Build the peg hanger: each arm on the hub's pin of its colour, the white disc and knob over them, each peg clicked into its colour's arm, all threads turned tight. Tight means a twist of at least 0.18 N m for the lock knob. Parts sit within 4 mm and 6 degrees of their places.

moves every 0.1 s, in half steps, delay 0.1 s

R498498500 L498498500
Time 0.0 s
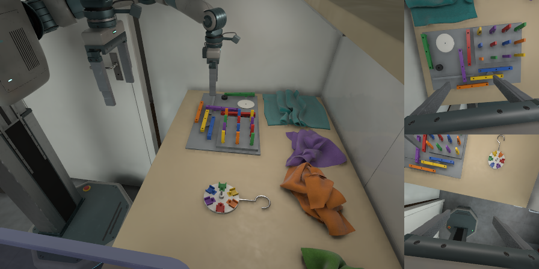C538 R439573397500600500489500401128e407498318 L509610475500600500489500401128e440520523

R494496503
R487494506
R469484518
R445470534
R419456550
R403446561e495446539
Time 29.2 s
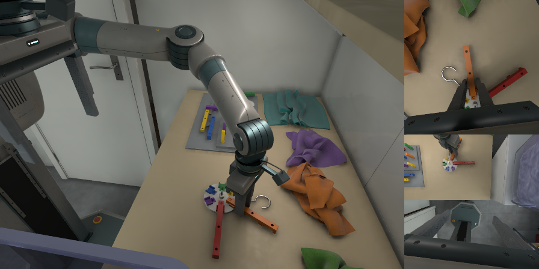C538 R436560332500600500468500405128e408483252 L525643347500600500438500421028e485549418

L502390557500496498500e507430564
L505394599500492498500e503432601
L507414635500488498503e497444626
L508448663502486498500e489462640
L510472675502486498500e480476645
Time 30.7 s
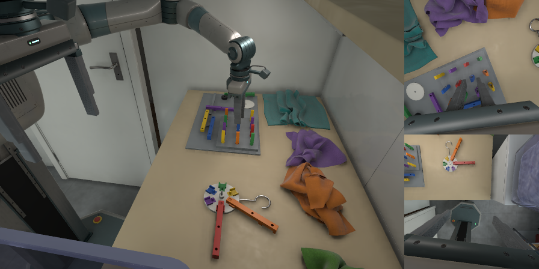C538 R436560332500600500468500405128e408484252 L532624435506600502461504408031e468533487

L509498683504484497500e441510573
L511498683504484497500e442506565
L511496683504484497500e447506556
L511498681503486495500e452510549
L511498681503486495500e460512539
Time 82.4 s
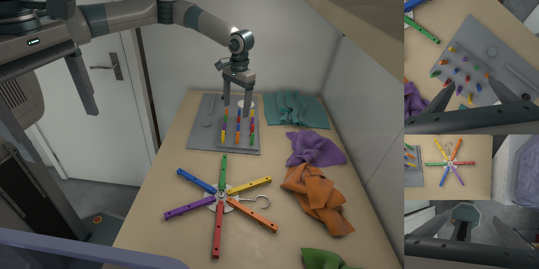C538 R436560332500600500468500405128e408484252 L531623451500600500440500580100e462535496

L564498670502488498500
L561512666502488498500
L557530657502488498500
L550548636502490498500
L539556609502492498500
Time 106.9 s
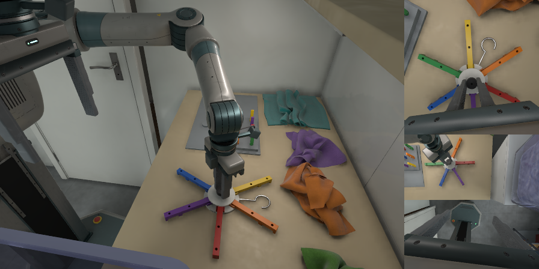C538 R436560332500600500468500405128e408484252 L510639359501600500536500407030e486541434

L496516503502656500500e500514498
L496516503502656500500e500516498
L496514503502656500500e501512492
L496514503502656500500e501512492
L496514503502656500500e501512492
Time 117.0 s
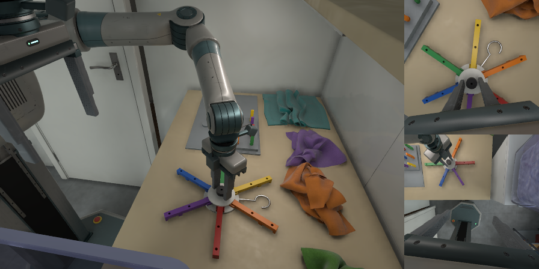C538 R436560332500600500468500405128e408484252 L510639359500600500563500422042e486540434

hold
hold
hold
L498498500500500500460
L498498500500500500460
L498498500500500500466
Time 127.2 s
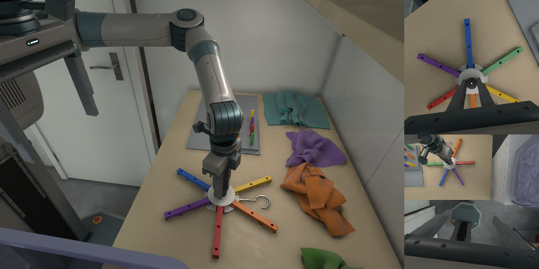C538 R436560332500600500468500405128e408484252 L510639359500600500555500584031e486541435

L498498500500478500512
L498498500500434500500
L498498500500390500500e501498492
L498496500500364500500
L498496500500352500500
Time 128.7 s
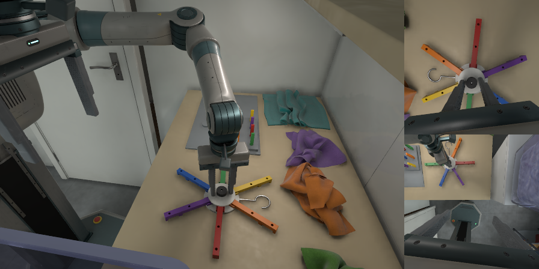C538 R436560332500600500468500405128e408483252 L510639359500600500403500478043e486540434

L498498500500346500500e501498492
L498498500500346500500
L498498500498346500500e501496496
L498498500498346500500
L498498500500346500500
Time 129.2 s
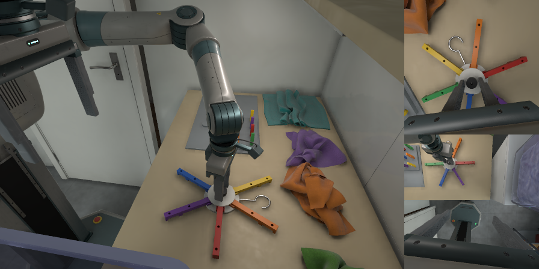C538 R436560332500600500468500405128e408483252 L510639359500600500472500404043e486539434

L496498501500346500500e501500494
L496498501500366500500
L498498500500410500500
hold
hold
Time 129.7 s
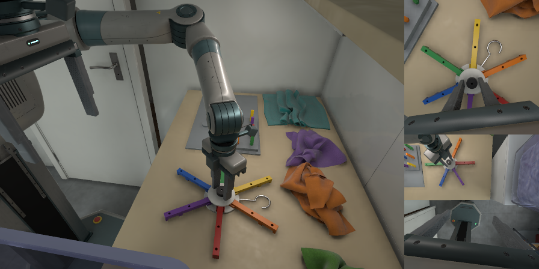C538 R436560332500600500468500405128e408483252 L510639359500600500562500422043e486538433

hold
hold
hold
L498498500500500498460
L498498500500500498460
L498498500500500500462
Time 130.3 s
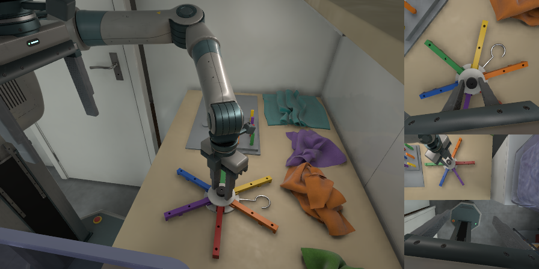C538 R436560332500600500468500405128e408483252 L510639359500600500568500427038e486538433

hold
L498500500500522500500e501504496
L498508500500566498500
L498512500500610500500e501510492
L498512500500638500500e499510496
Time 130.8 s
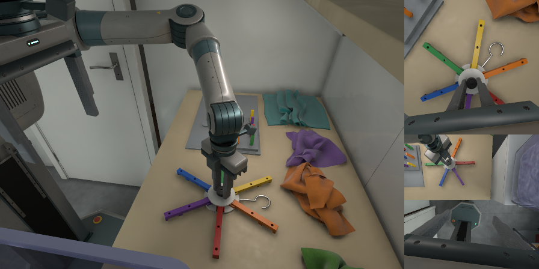C538 R436560332500600500468500405128e408483252 L510639359500600500559500419031e486538433

L498512500500650500500e500514498
L496512501500654500500e500514498
L496512501500654500500e500518500
L496512503500654500500e500516500
L496512503500656500500e500512498
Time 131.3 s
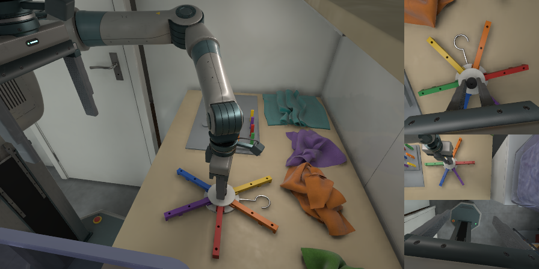C538 R436560332500600500468500405128e408484252 L510639358500600500456500410031e486539433

L496512503500656500500
L498512502500656500500
L498512502500656500500e500514498
L498512502500656500500e500514498
L498512502502656498500e500512498
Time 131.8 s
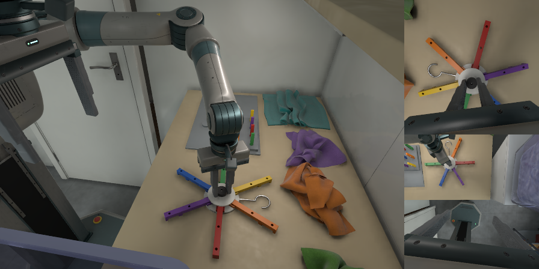C538 R436560332500600500468500405128e408483252 L510639358500600500400500495031e486540434

L498512502502656498500e500512498
L498512502500656498500e501512494
L498512502500656500500e500510498
L498512502500656500500e500510498
L498512502500656500500
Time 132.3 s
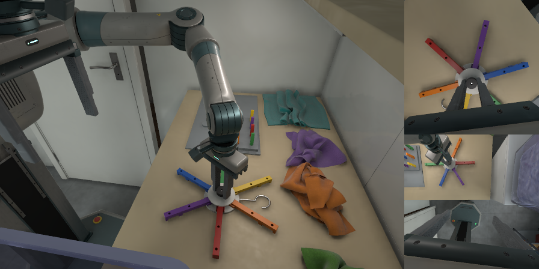C538 R436560332500600500468500405128e408483252 L510639358500600500447500585031e486540434

L498512502500656500500
L498512502500654500500e500514498
L498512502500634498500e501510494
L498512502500590498500e501510494
L498508500
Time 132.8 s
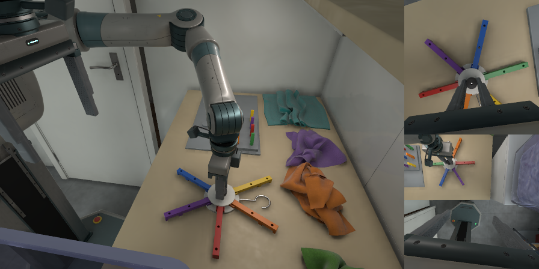C538 R436560332500600500468500405128e408483252 L510639359500600500537500593031e486541434

L498502500
L498498500500506500511
hold
hold
hold
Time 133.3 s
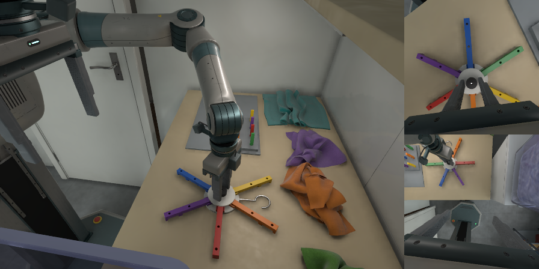C538 R436560332500600500468500405128e408483252 L510640359500600500555500583042e486541434

hold
hold
hold
L498498500500452500500
L498496500500406500500e501496492
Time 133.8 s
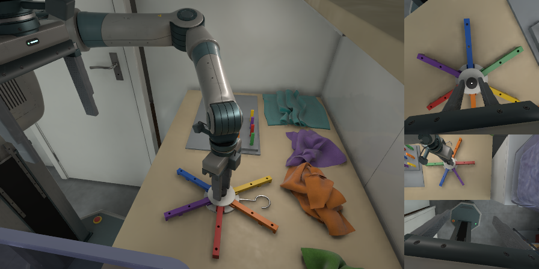C538 R436560332500600500468500405128e408483252 L510639359500600500555500583042e486541435

L498496502500368500500
L498496500500354500500
L498498500500348500500e501500492
L498498500500346500500
L498498500500344500500
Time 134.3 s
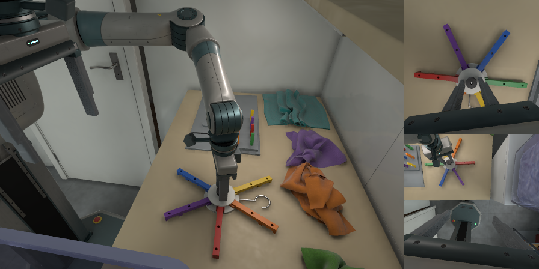C538 R436560332500600500468500405128e408483252 L510639359500600500479500598042e486540434

L498498500500344500500e501500492
L498498500500346500500
L498498500500346500500e501496492
L498498500500346500500
L498496500500346500500e501494494
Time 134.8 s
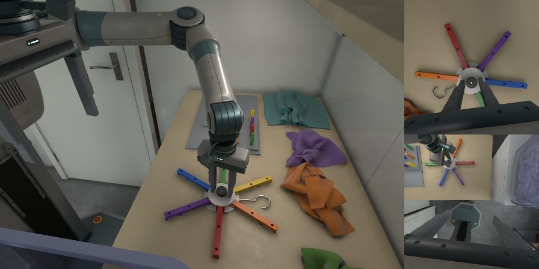C538 R436560332500600500468500405128e408483252 L510639359500600500404500529042e486540434

L498496500500346500500
L498496500500346500500
L496498501500346500500e501498494
L496500501500344500500
L498500500500344500500e501496494
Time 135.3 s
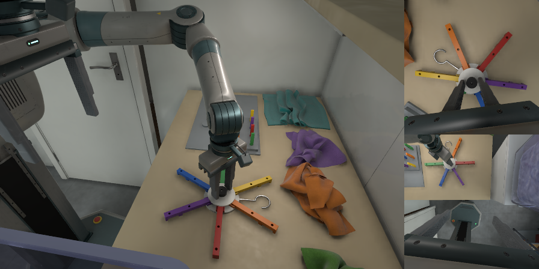C538 R436560332500600500468500405128e408483252 L510639359500600500428500430042e486539434

L498500500500344500500
L498498500500346498500e499496494
L498498500498346498500
L498496500498354498500e501492492
L498496500498392500500
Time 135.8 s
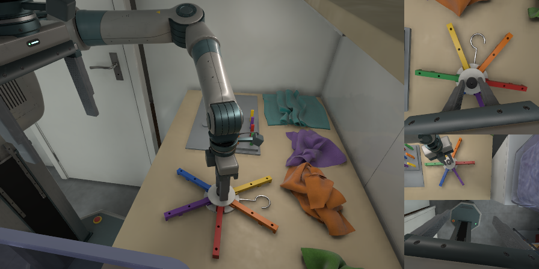C538 R436560332500600500468500405128e408483252 L510639359501600500526500404042e486538433

hold
L498498500500474500500
hold
hold
hold
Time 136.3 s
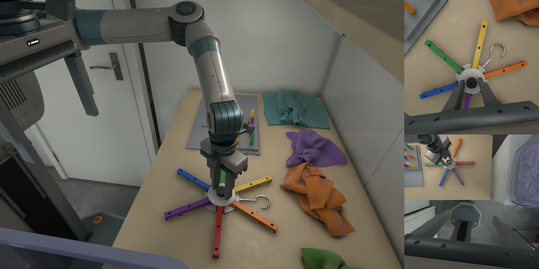C538 R436560332500600500468500405128e408483252 L510639359501600500568500427042e486536433

L496498501500500500460
L496498501500500500460
L498498500500500500463
L498498500
L498498500500508500500
L498502500500548500500
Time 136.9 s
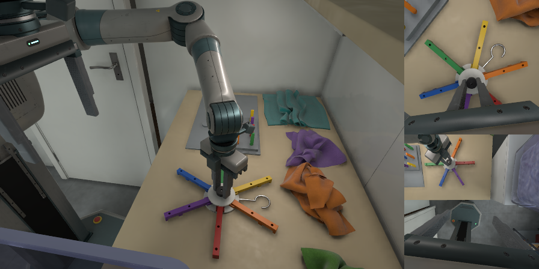C538 R436560332500600500468500405128e408483252 L510639359501600500568500427029e486536433

L498508500500592500500
L498510500500626500500e501518496
L498514500500644500500e501516494
L498516500502650500500e499514494
L498520500502652500500e499518496
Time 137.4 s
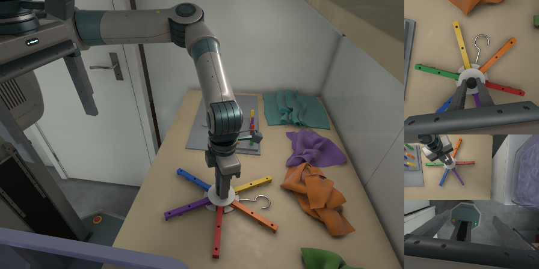C538 R436560332500600500468500405128e408483252 L510639359500600500517500401029e486538433

L498520500502654500500e499520496
L498520502502654500500e500520498
L498520502502654500500e500522498
L498520502502652500500e500520498
L498520502502652500500e500520498
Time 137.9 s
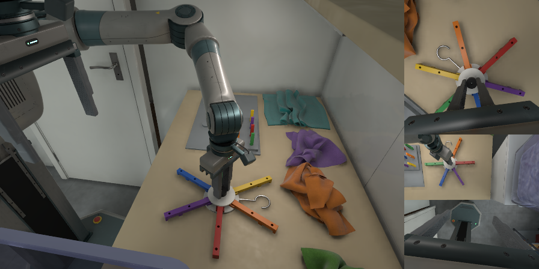C538 R436560332500600500468500405128e408484252 L510639358500600500423500436029e486539433

L498520502502650500500e499514496
L498520502502630500500e499514496
L498520502502608500500e499512496
L498520502502590498500e501514492
L498520502502582498500e500516498
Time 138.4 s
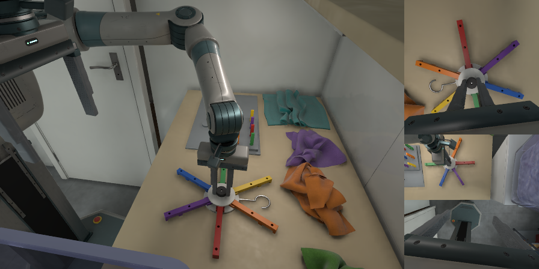C538 R436560332500600500468500405128e408484252 L510639358500600500405500531029e486540433

L498520502500580500500e500516498
L498520502500578500500e500516498
L498520502500578500500e500514498
L498520502500576500500e500516498
L498520502500566500500e500516498
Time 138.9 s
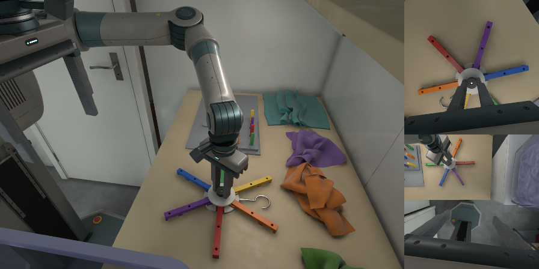C538 R436560332500600500468500405128e408484252 L510639358500600500430500572029e486540434

L498520502500554500500e501512492
L498520502500538500500e501512492
L498520502500526500500e501510492
L498520502500518500500e500516498
L498520502500516500500
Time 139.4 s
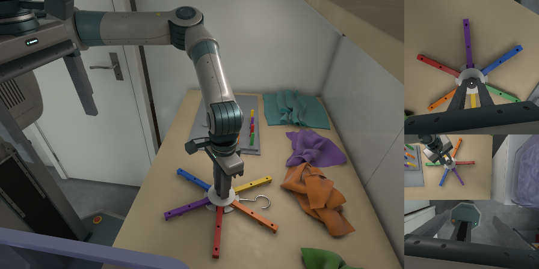C538 R436560332500600500468500405128e409483252 L510639359500600500459500591029e486540434

L498520502500516500500
L498520502500516500500
L498520502500514500500
L498520502500514500500
L498520502500514500500
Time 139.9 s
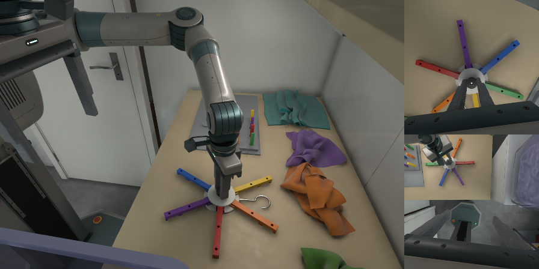C538 R436560332500600500468500405128e408484252 L510639359500600500467500594029e486541434

L498520502500514500500
L498520502500514500500
L498520502500514500500
L498520502502514500500
L498520502502514500500
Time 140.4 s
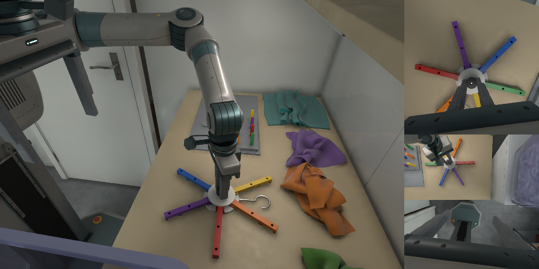C538 R436560332500600500468500405128e408484252 L510639359500600500475500597029e486541434

L498520502500514500500
L498520502500516500500
L498520502500516500500
L498520502500516500500
L498520502500522500500
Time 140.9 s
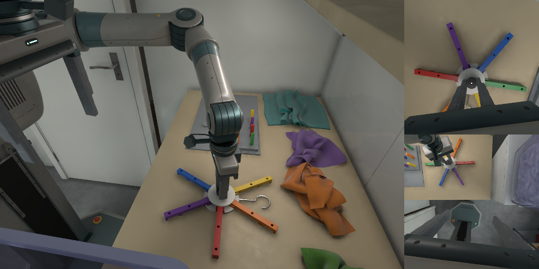C538 R436560332500600500468500405128e408484252 L510639359500600500484500599029e486541434

L498520502500530500500
L498520502500534500500e501508492
L498520502500534500500
hold
hold
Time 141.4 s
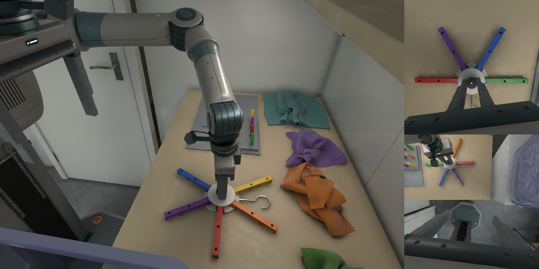C538 R436560332500600500468500405128e408484252 L510639359500600500501500600029e486541434

L498520502500508500500
hold
hold
hold
hold
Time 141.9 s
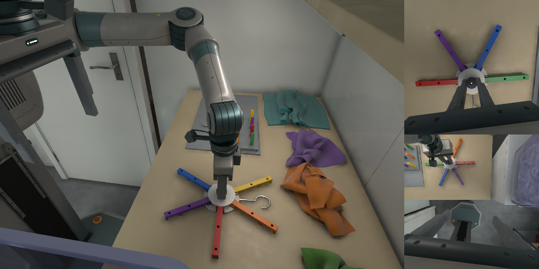C538 R436560332500600500468500405128e408484252 L510639358500600500507500600029e486541434

hold
hold
L498508502
L498500502502500500500
L498498502
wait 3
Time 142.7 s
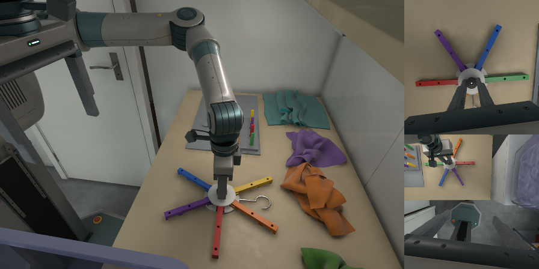C538 R436560332500600500468500405128e408484252 L510639358500600500507500600029e486540434

L496498501500500500515
hold
hold
L498498500
L498486500
L498466502502498500500
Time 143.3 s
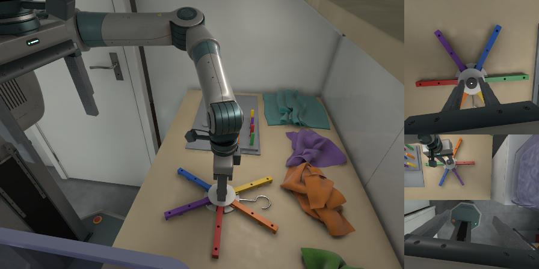C538 R436560332500600500468500405128e408483252 L510639359500600500507500600044e486540435

L500442514500490498500
L501422532500476498500
L504426568500454500486e491454566
L506444607500428500500e485460592
L508468641500406502500e477472616
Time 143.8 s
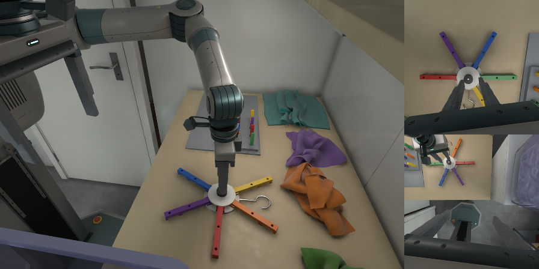C538 R436560332500600500468500405128e408483252 L511629363501600500496500600030e485534440

L509486661500392500500e468482631
L511494669500384500500
L511498673500382500500
L510498667500384502500
L509498657500392502500e448500610
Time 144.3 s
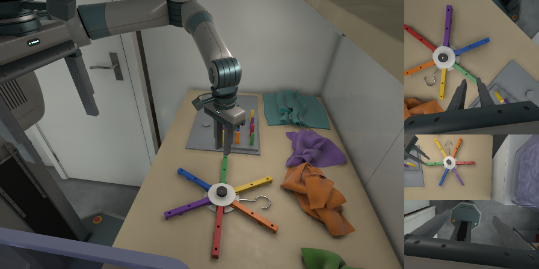C538 R436560332500600500468500405128e408484252 L513625393501600500432501573030e478530467

L507500633500408502500
L503502603502430500500
L502502569502452500500
L501502538502472500500
hold
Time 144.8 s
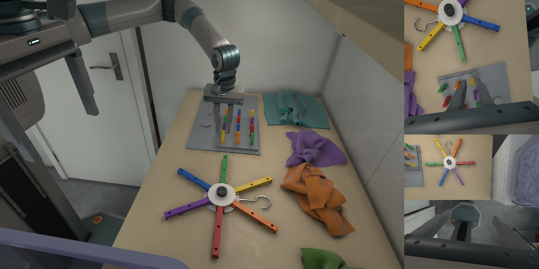C538 R436560332500600500468500405128e408484252 L515626419500600500402501521030e469530485

hold
hold
hold
hold
hold
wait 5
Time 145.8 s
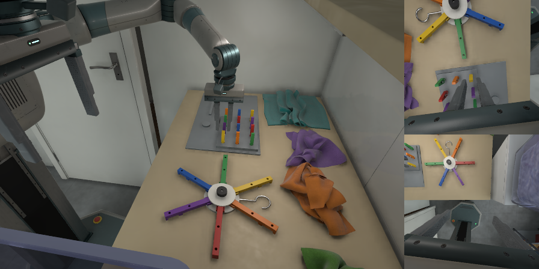C538 R436560332500600500468500405128e408484252 L515626421500600500401500515030e468530487

hold
L497516496500502500500
L499532496
L499546496
L499548496500502500500
L498542498
L498532498
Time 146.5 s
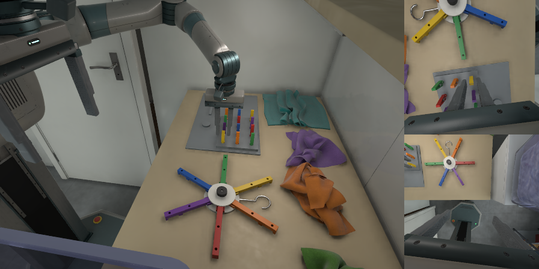C538 R436560332500600500468500405128e408484252 L516633421500600500401500517030e469534485

L498520498
L498510498
hold
hold
hold
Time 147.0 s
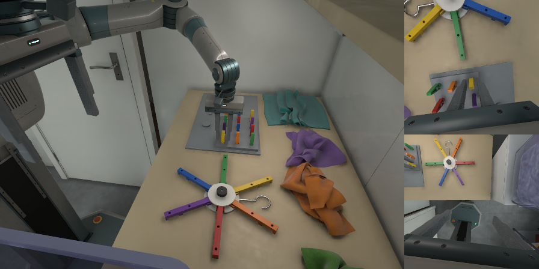C538 R436560332500600500468500405128e408484252 L516637421500600500401500517030e470536484

L498498498500500500470
hold
hold
hold
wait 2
L496478499
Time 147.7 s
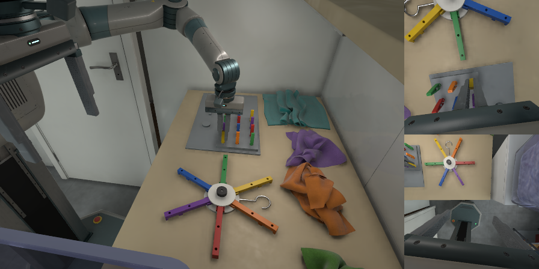C538 R436560332500600500468500405128e408484252 L516637420500600500401500517011e470536484

L499458494500502500500e501476496
L506440477500514500500
L514438451500528500500
L529454410500550500500
L542472375500568500500
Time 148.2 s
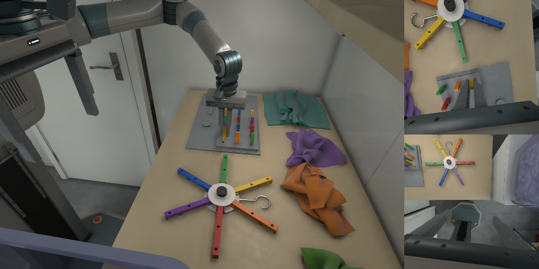C538 R436560332500600500468500405128e408484252 L517629416500600500403500526011e471532483

L551488349502582500500
L555494336500590498500e560514344
L553496337500592498500e553516335
L550498343498588498500e540518341
L543498363498576498500
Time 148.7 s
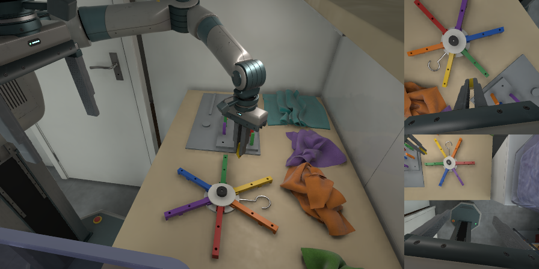C538 R436560332500600500468500405128e408483252 L529627384499600501437499578011e483533451

L536498388498562498500
L524498425500542498500
L513498457500526498500
hold
L501496494
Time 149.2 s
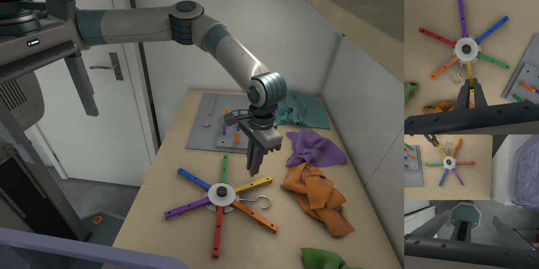C538 R436560332500600500468500405128e408483252 L534627368500600501463499593011e485536435

hold
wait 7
L498498502
hold
hold
hold
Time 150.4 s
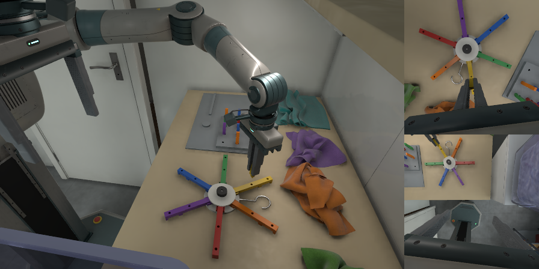C538 R436560332500600500468500405128e408483252 L534627368500600500464500593011e486536435

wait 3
L498512498500502500500
L498526498
L498536498500502498500
L498536498
L498532498
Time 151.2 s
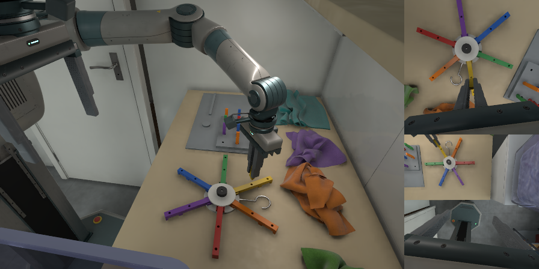C538 R436560332500600500468500405128e408483252 L534630368500600500464500593011e486538434

L498528498
L498526500
L496526501
L496528501e500520488
L496534501e500520486
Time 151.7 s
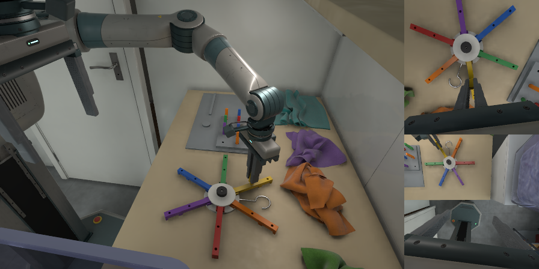C538 R436560332500600500468500405128e408483252 L534636368501600500464500593011e486542433

hold
hold
L496512501
L496504501
L496502501
